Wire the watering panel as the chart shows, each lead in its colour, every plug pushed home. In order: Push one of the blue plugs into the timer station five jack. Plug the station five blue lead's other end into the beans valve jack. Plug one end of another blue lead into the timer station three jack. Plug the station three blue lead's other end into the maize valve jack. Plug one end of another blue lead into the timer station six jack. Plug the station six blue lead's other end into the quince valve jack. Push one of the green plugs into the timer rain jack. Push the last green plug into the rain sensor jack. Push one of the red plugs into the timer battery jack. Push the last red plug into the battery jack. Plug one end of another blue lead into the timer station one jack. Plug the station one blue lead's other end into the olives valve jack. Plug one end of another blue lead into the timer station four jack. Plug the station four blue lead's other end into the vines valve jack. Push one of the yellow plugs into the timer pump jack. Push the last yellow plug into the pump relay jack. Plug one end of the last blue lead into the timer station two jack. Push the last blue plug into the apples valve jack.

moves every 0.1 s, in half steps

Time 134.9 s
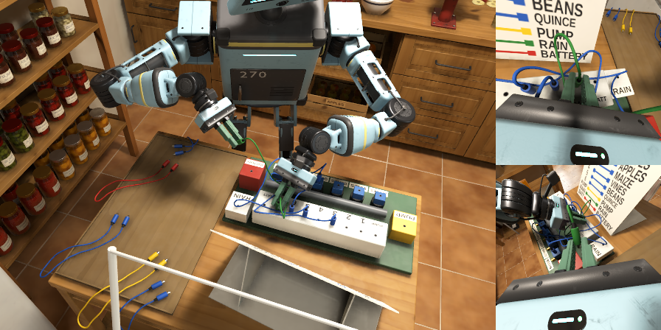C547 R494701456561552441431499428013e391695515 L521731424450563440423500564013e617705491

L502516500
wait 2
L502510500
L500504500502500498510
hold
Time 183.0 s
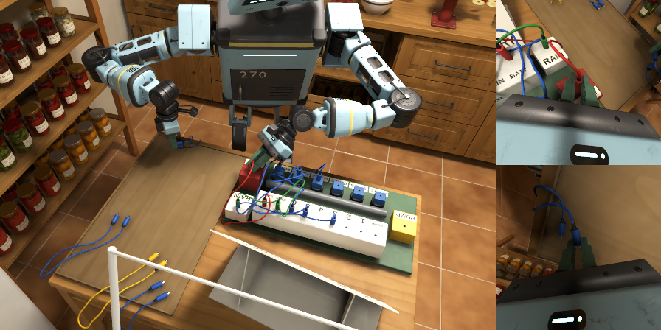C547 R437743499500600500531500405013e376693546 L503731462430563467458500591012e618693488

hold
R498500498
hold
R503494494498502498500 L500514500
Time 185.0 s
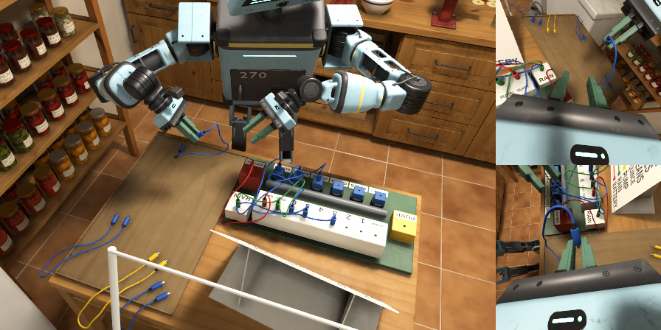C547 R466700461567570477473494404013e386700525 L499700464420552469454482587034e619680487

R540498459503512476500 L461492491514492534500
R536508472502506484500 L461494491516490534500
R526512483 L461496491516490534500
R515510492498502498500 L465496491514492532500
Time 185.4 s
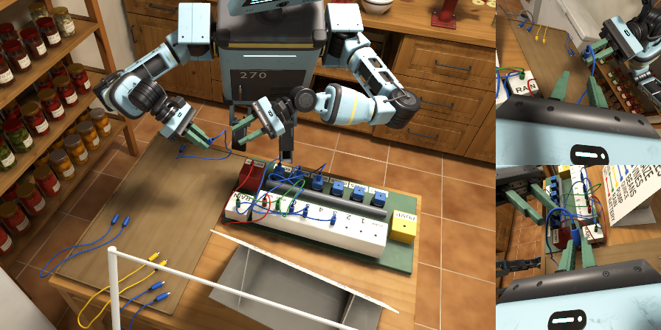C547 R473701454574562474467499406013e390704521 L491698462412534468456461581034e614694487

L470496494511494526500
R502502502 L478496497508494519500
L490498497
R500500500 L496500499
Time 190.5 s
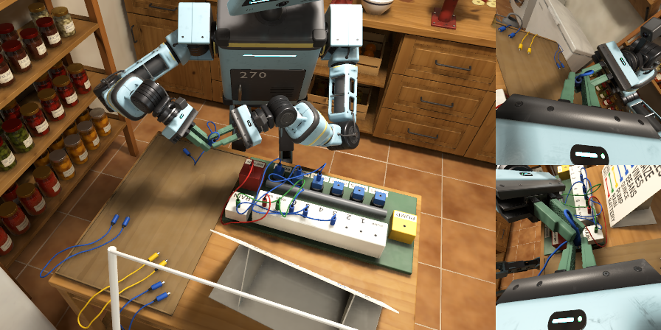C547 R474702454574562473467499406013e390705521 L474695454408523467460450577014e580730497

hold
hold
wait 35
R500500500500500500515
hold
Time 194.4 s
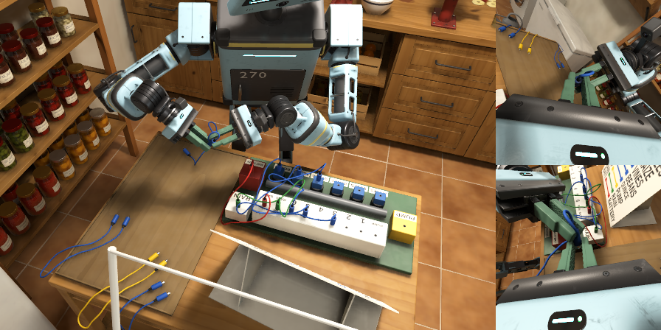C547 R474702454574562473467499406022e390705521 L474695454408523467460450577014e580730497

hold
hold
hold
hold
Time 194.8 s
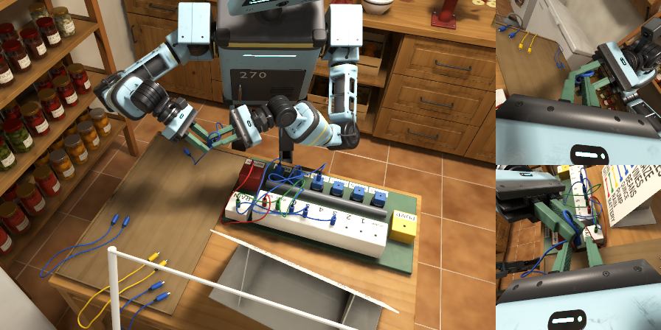C547 R474702454574562473467499406027e390705521 L474695454408523467460450577014e580730497

hold
hold
hold
hold
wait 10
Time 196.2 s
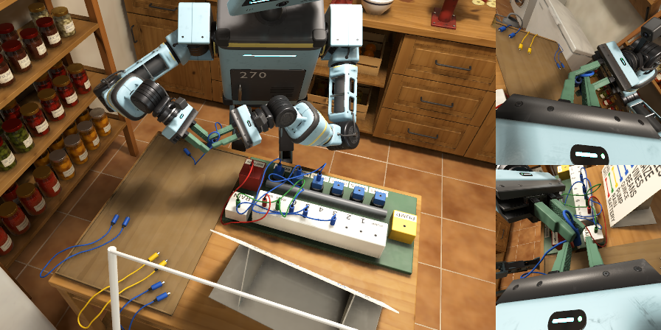C547 R474702454574562473467499406028e390705521 L474695454408523467460450577014e580730497

hold
hold
hold
hold
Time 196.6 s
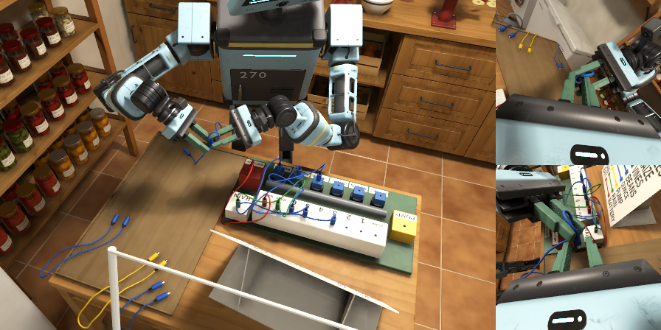C547 R474702454574562473467499406028e390705521 L474695454408523467460450577014e580730497

hold
hold
hold
hold
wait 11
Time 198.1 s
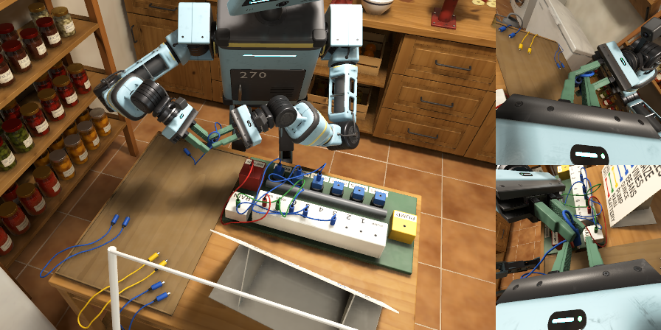C547 R474702454574562473467499406028e390705521 L474695454408523467460450577014e580730497

hold
hold
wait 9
R498498502500500500503
R487494504 L508494499
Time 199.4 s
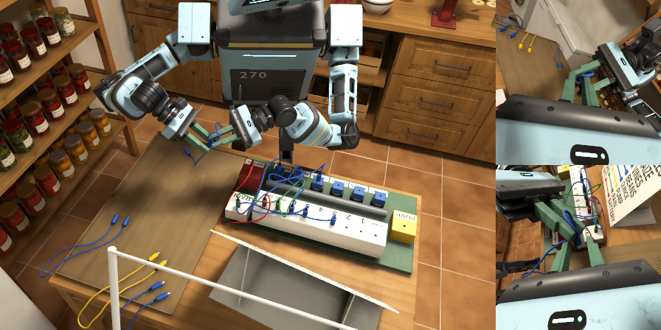C547 R473702455574562473467499406031e390704521 L474695454408523467460450577013e580730497

R472490513502500502500 L516488498
R458492527505502507500 L531482496
R449500540508504513500 L543480493
R451512552513504522500 L541486491
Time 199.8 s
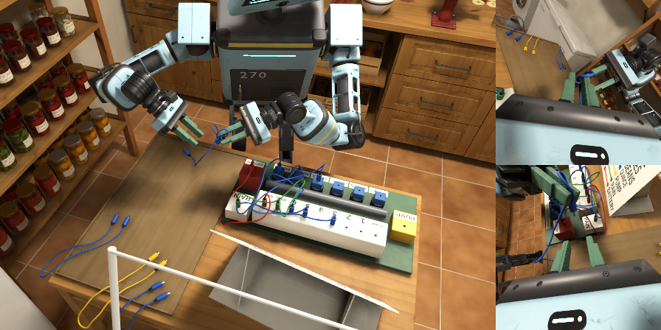C547 R464701461569568474465501406031e385700528 L482691453409523467459450577013e585729496

R458522559517506528500 L532494490
R462532562518506533500 L517500494
R460538563518506533500 L506500499
R460544563518508533500
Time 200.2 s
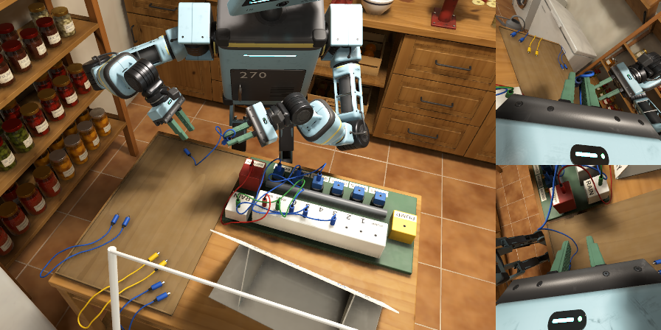C547 R455708475550585481460504409031e380693535 L485691452409523467460450577013e588728496

R460550563518508535500 L500500500
R462554562518508535500
R462558562518510533500
R460564563516510532500
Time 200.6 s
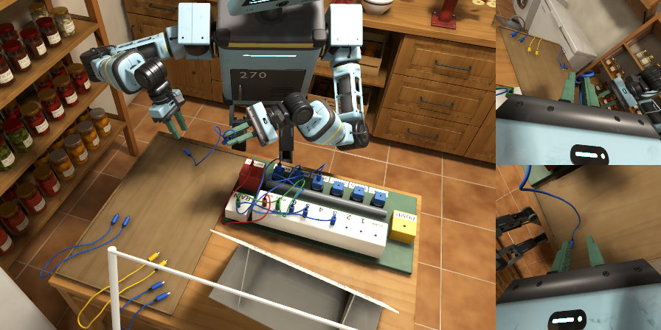C547 R447720488526596490452504412031e377690541 L485691452409523467460450577013e588728496

R460570563514508534500
R462570560514508532500
R465562554512508530500
R475544537509506521500
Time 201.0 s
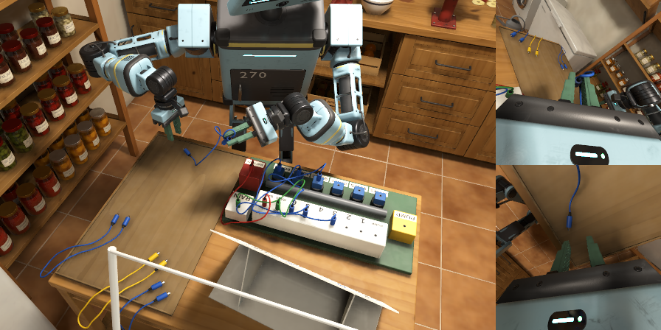C547 R439733499505600498447501415031e375688547 L485691452409523467460450577013e588728496

R487524521505504511500
R495510509503502504500
R498502504502500502500
R500500500
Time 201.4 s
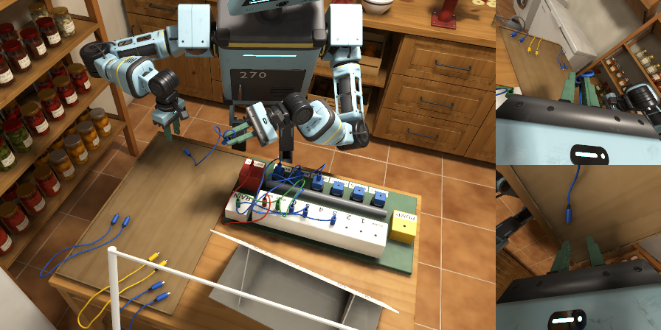C547 R438736502500600500446500416031e375689547 L485691452409523467460450577013e588728496

hold
hold
hold
hold
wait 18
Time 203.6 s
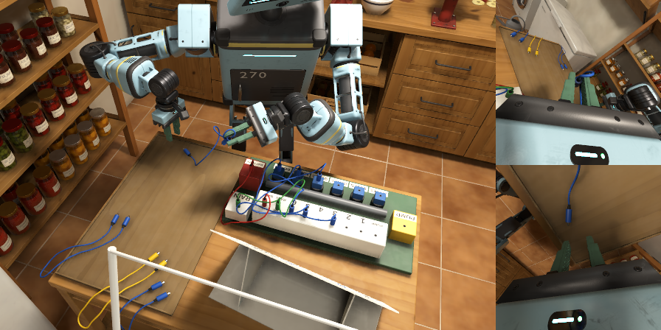C547 R438736502500600500446500416031e375689547 L485691452409523467460450577013e588728496

hold
R504506501502504502497
R510516501503510504500
R516526502507520507500
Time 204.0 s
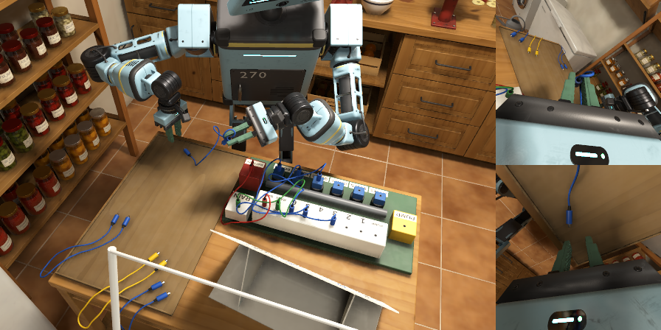C547 R439738502498600502441500419028e376691545 L485691452409523467460450577013e588728496

R520534503509528509500
R524540501511532511500
R524542501510530513500e528544451
R520542503509524511500e521524462
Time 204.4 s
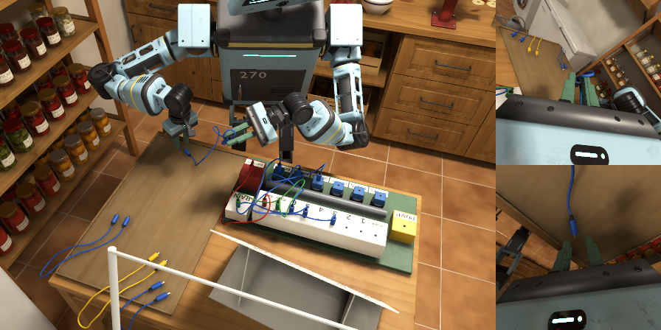C547 R444747503490599511425500434028e382702535 L485691452409523467459450577013e588728496

R512540502507518507500e513518479
R506536501
R502530500500502500472
R502518500
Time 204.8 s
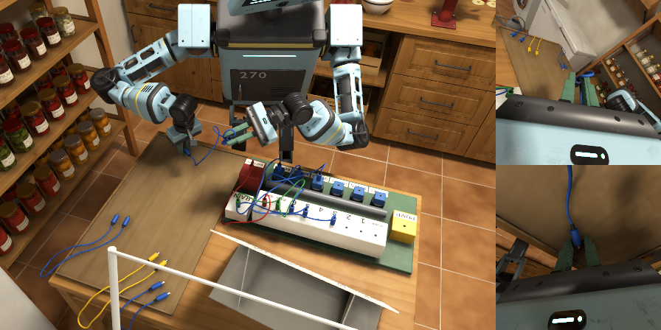C547 R445754503489598514421500439022e384705533 L485691452409523467460450577013e588728496

R500508500
hold
R500502500
hold
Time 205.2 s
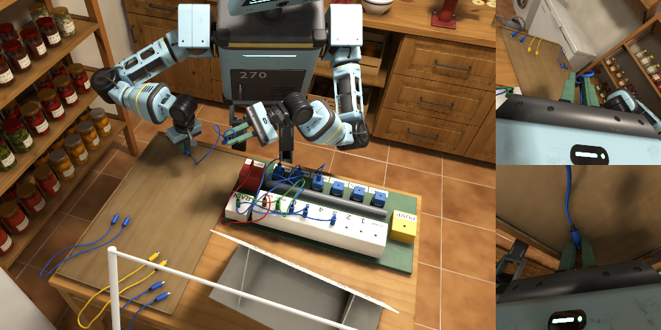C547 R445754503489599513421500439013e384705533 L485691452409523467460450577013e588728496

hold
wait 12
R500488500
R502472500
R507446495498500498500e500480484
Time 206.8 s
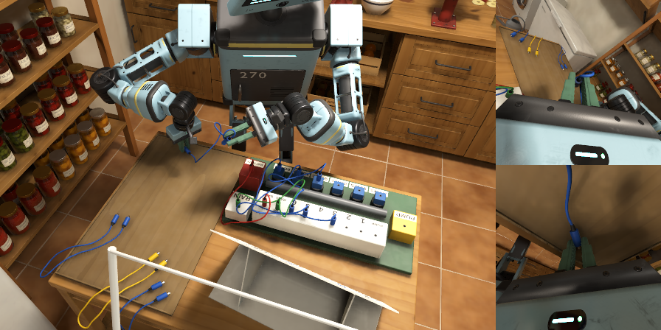C547 R445750503490599513421500439013e384705533 L485691452409523467460450577013e588728496

R516428488497498496500e500462472
R532420474493498491500e505454458 L504500497
R549418462488496486500e515454447 L513502494498500498500
R560418453484496482500e521460444 L535504482497502494500
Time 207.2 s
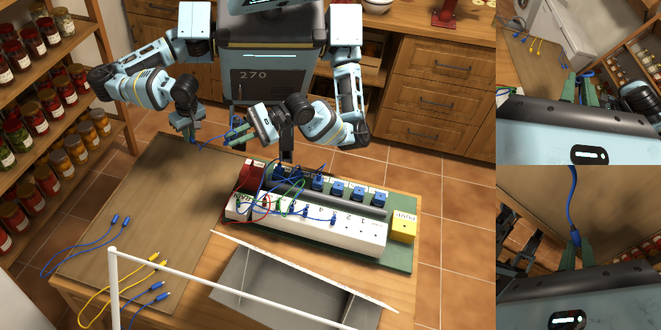C547 R453733497497600505422501437013e385696524 L487692451409524467459452577013e589728496

R565420450482496482500e527468443 L556504469494504487500
R569420450482494480500e531462446 L576504457492506483500
R569420448482494480500e533462448 L587506451490506481500
R572426445480494479500e537472448 L593508449491506479500
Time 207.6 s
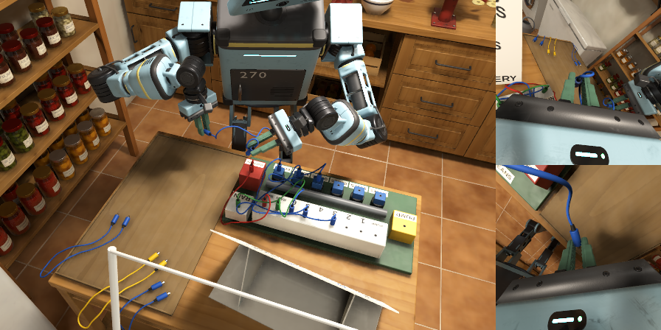C547 R466717487510599494425504434013e392688512 L501693443411532468457461581013e601722494

R574432441478496479500 L593508447491506479500
R578436439476496479500 L591506447491506479500
R580438440477494477500 L591508447491504479500
R581442438477494477500 L593508449491504479500
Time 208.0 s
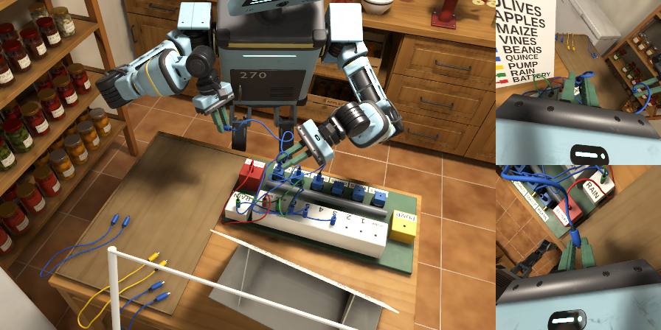C547 R485702472528593477429505430013e401685501 L524695430417545468454475585013e612715493

R581446436475494477500 L593506449491506479500
R585454434473494476500 L593508447491506479500
R587464433473496476500 L593508447491506479500
R589472431473496476500 L593508447491506479500
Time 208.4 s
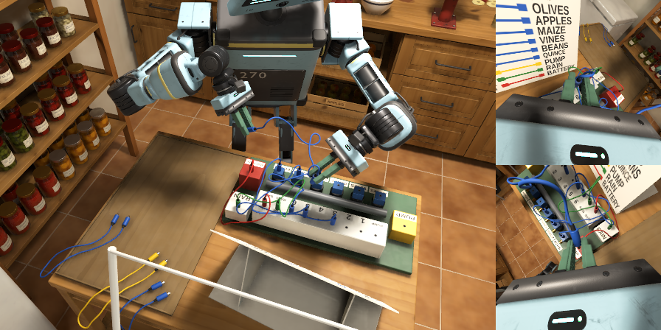C547 R504692458544582462432502427013e412685493 L544696418423556469455489589013e619707493

R585480432473496478500 L591508449491504479500
R572494443478496483500 L585514452490504481500
R556508455485498488500 L576520457492504485500
R534514470 L561530463
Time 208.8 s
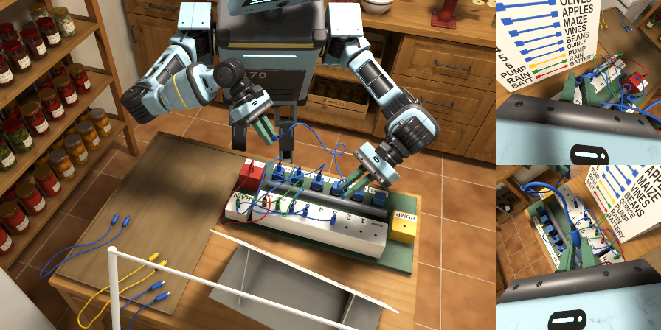C547 R518691448553571453434500425013e422688488 L560699410429563468458499591013e622700492

R516514486 L548538470499500496500
R502508496 L541542475
R500504500 L539544479
L537546479
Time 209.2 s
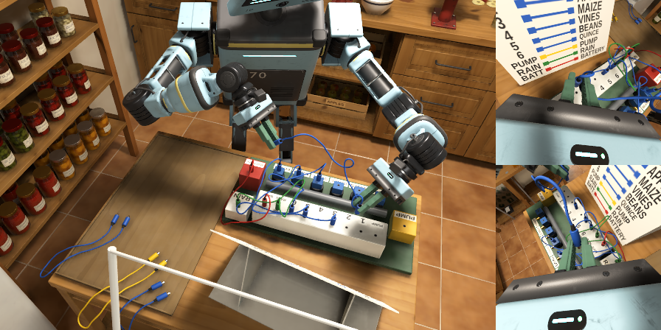C547 R520693446553570453434500425013e424690488 L571709403431564468458500591013e622701492

L535548480
L526552485
L515554490
L507546495
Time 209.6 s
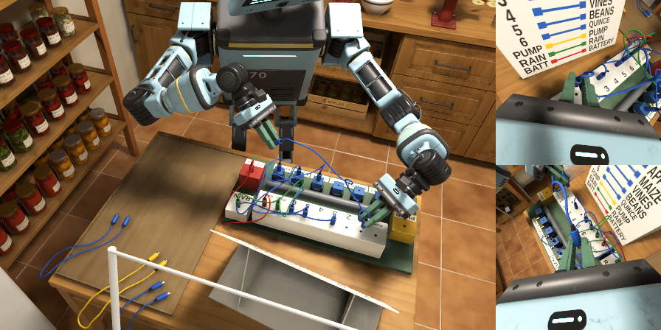C547 R520693446553570453434500425013e424690488 L576720400431564468458500591013e621703492

L502532498
L500518502
hold
L500500500
hold
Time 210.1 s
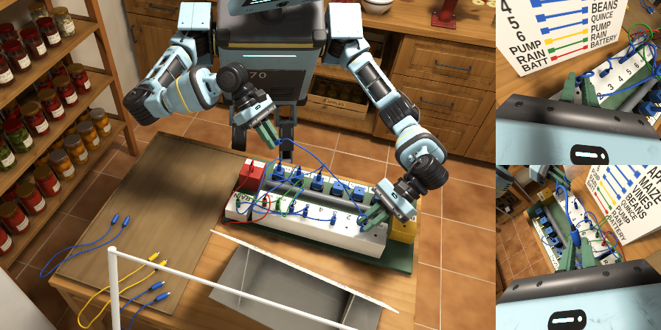C547 R520693446553570453434500425013e424690488 L576723400431564467457500590013e621705493

hold
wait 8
L503504506
L505510511
L508514515
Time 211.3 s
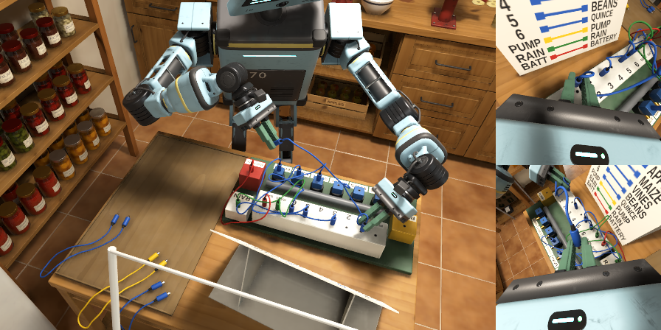C547 R520693446553570453434500425013e424690488 L577724401431564467457500590013e622706494

L508516517
L505516511
L501516504
L500514500
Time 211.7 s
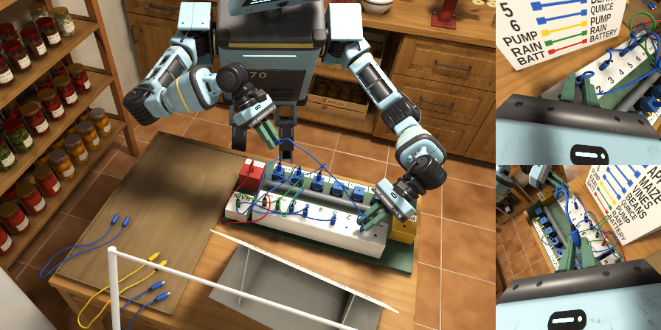C547 R520693446553570453434500425013e424690488 L578728404431564467458500591013e624709496

L500518500
L502516500
L502516498
hold
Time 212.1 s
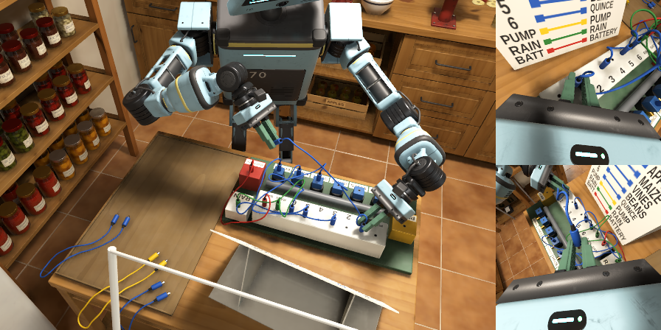C547 R520693446553570453434499425013e424690488 L578729404430564467458500591013e624710497

hold
hold
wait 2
L500514498
L500518498
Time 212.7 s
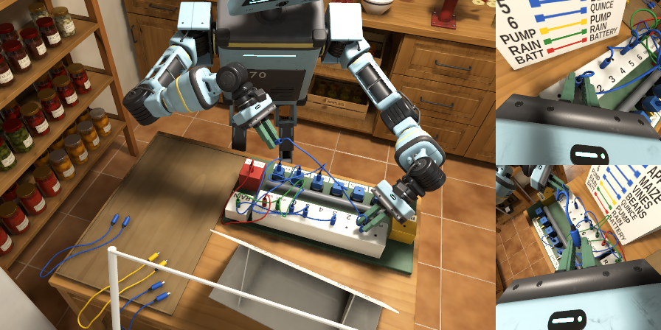C547 R520693446553570453434500425013e424690488 L578729404430564467458500591013e624710497

L500522498
L502524498
L502524498
L500520498
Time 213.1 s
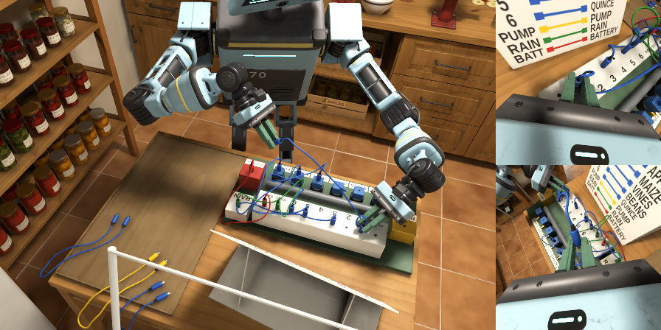C547 R519693446553570453434499425013e424690488 L578730404430563467458500591013e624710497

hold
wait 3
L502510500
L502504500502498498510
hold
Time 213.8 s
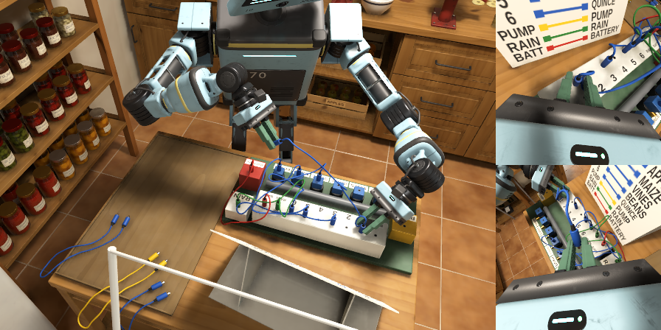C547 R520693446553570453434500425013e424690488 L578731404431564467457500590023e624711497

L500498498
hold
L500496502
L507490505
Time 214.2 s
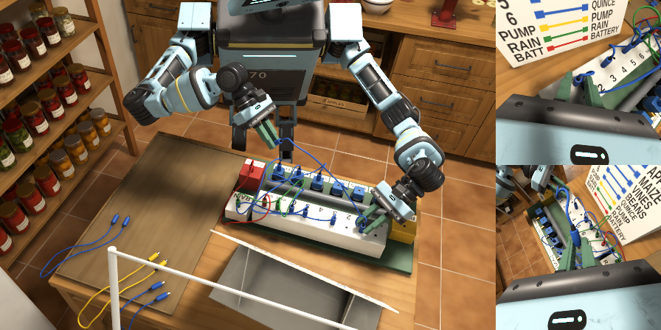C547 R520693446553570453434500425013e424690487 L578730404431564467457500590023e625710497

L519478508
L528456514
L530436520
L515420524
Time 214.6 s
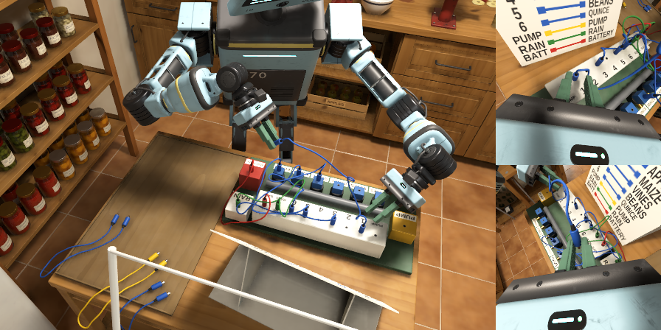C547 R520693446553570453434500425013e424690488 L583720408431564467457500590023e629707499

L495412524500502500510e510476497
Re496494501 L479404524
L468408526502502502500
L453420534505502507500
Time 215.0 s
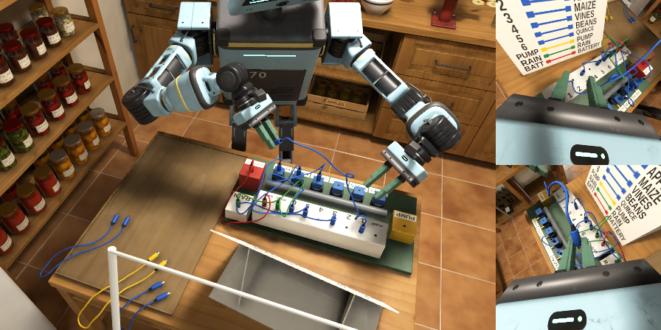C547 R520693446553570453434499425013e423689488 L579702412430564467457500591033e631701498

L440442545510504513500
L424464555516506520500
L415478564521508525500
L411486567521510527500
